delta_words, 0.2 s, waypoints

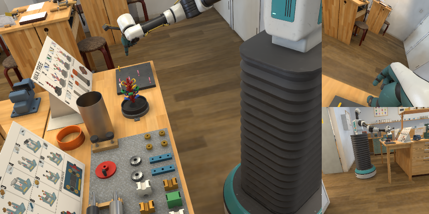R -299 711 1450, -17 99 -1, -4 1 100, 14, tips 15 26 125, 16 67 125, 6 44 75, -10 40 66, -21 39 59. Base. Camera 1657, -10 60 79, 99 16 0

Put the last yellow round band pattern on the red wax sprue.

R left 1 down 2 away 2 tipaway 0 close 1t500500500i500500500m500500500l500500500 B486476570
